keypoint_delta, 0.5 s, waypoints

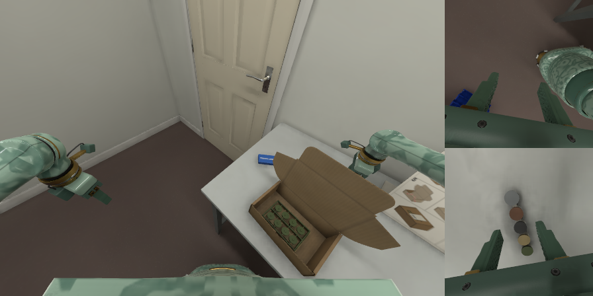R 539 560 331, 0 100 -1, 61 1 79, 50. L -387 445 191, 0 100 0, 94 0 -35, 60. Base. Head 0 49. Camera 1399, 0 75 66, 100 0 0

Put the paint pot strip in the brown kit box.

R502519498504501503496500499 L500500500 B500500500
